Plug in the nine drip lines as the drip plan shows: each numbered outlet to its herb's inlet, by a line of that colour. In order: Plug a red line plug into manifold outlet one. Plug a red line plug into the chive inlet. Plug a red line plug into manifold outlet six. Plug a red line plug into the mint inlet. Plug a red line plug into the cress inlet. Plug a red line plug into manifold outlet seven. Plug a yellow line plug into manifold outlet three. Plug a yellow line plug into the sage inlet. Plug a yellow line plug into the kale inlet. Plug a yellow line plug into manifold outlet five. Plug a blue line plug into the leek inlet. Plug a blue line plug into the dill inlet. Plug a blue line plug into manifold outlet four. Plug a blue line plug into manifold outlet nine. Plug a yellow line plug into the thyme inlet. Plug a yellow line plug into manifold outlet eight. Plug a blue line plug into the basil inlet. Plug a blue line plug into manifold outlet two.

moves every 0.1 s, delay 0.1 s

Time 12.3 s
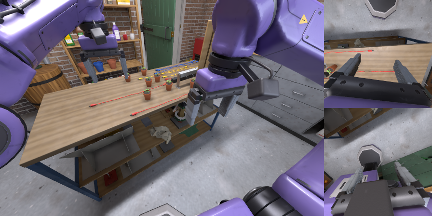C541 R531553302500600500596500530094e606532284 L455544341500600500405500470094e443524266 E483541

hold
R500498500 L500498500
R500493500e500494500 L500494500e500494500
R500486500e500486500 L500487500e500486500
R500479500e500479500 L500479500e500478499
R500472499e499473499 L500471499e501477502
R500468499e499470498 L500467500e503479506
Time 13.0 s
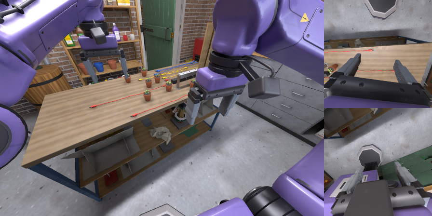C541 R532553302500600500595500530094e606532284 L455544341500600500405500470094e443524266 E483541

R500467500e499470498 L500467500e502478505
R500470500e499471500 L500470500e501475503
R500472500e500472500 L500472500e500473501
R500473500e500473500 L500472500e500472500
R500472500e500472500 L499472500e500472500
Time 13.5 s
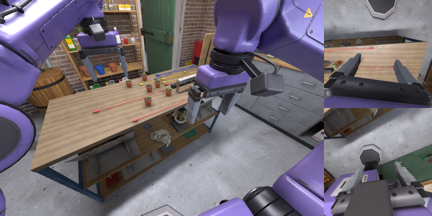C541 R531552302500600500596500530094e606531283 L455542341500600500405500470094e443525267 E483541

R500472500e500472501 L500473500e500471499
R500472500e500472500 L500472500e500472500
R500472500e500472500 L500471500e500473500
R500472500e500472500 L500471500e500472500
R500471500e500472500 L500471500e500472500
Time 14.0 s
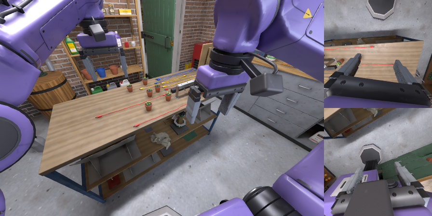C541 R531552302500600500596500530094e606531283 L455542341500600500405500470094e443525267 E483541

R500472500e500472500 L500472500e500471499
R500475500e501474501 L500475500e499469497
R500481500e502478502 L500481500e497468494
R500488500 L500488500e497477495
Le499488497
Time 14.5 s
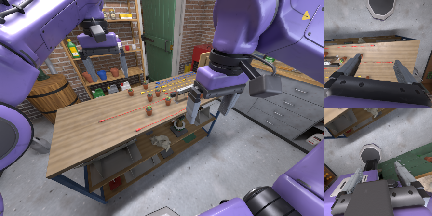C541 R532553302500600500596500530094e606532284 L455543341500600500405500470094e443525267 E483541

hold
hold
hold
hold
R498501499500500499500
R494506500500500496500
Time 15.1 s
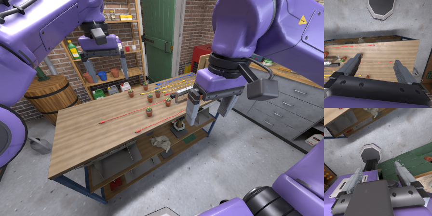C541 R532554302500600500595500530094e606532284 L455544341500600500405500470094e443524266 E483541

R487516501500500492500
R479528501500499486500e472479507 L499500500
R473541500501499481500e460472509
R471552497501499477500e448469510
R473561494501498475500e440471512
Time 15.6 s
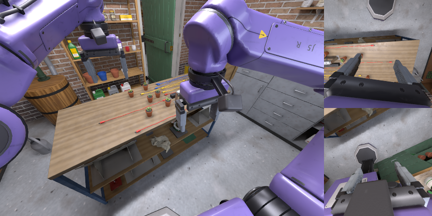C541 R526561302514599500594487530094e598526286 L455544341500600500405500470094e442524266 E483541

R479566492501497475500e434475512
R486567489502497476500e433481511
R493563488502497479500e437487509
R498554487502497482500e446493506
R501541489501498487500e458497504
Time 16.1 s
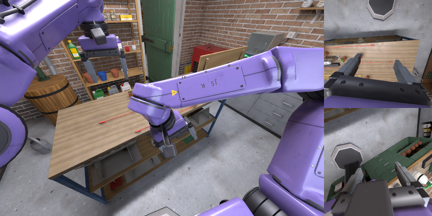C541 R517590299550587504581452533094e567515291 L455544341500600500405500470094e443524266 E483541

R502526492500499492500e474499502
hold
hold
hold
hold
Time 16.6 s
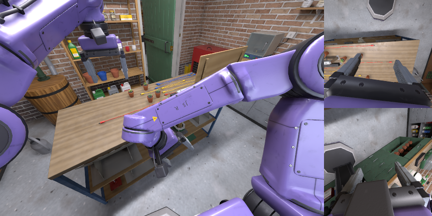C541 R518598296558581505576444534094e560515292 L455544341500600500405500470094e443524266 E483541

hold
hold
L499497496500498500500
R500500500 L499490489501494501500e493490489
L499479478502489503500e487481479
L501467466504485504500e482475469
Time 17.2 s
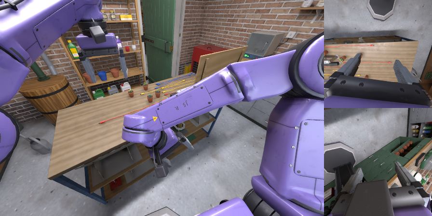C541 R518598296558581505576444534094e560515292 L455543340499600500406499467094e442523265 E483541

L504457456508484506500e479471460
L508452450512485508500e478472455
L511453451514487508500e479476455
L511460458514490507500e483482463
L508473472510493504500e489489475
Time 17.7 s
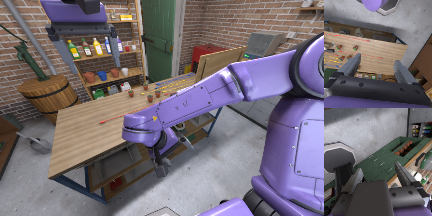C541 R518598296558581505576444534094e561515292 L457525322489598513415498447094e434512249 E483541

L504486486
L501495496502499501500
L500500500
hold
hold
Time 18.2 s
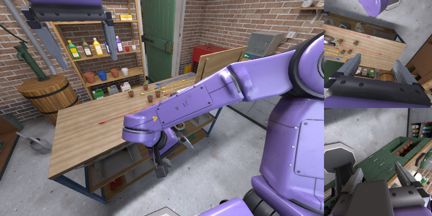C541 R518598296558581505576444534094e561515292 L459520317485597520417499444094e431509242 E483541

hold
E512500
E538501
E571502
E597502
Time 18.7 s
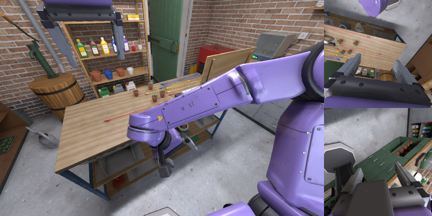C541 R523598295558581500578444528094e565515287 L466520320487597521413499451094e432509248 E487541

E606502
E592502
E562502
hold
hold
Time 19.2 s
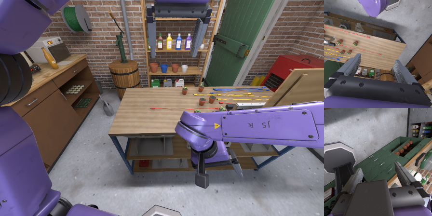C542 R550598278552581474582444490094e585515252 L510520326498597525400499494094e448509277 E514542

hold
hold
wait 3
B500500503
B500500508
B500500515
